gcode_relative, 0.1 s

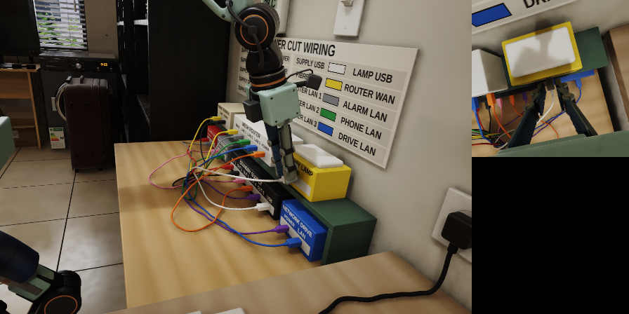R 633 -142 879, 33 0 -94, 0 -100 0, 24. Camera 307 -653 1129, 36 86 -36, 93 -36 8

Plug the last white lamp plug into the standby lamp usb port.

G91 G1 X-4.5 Y-0.1 Z7.6 A0.0 B0.0 C0.0 S30.0
